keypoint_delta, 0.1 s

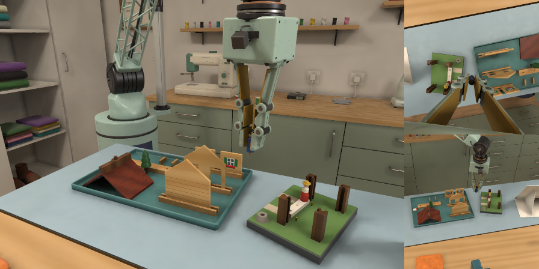R 106 204 575, -1 100 2, -71 -2 70, 16. Base. Camera 382, 0 32 95, 100 0 0

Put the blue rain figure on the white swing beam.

R541512468500499500509501491 B500500500
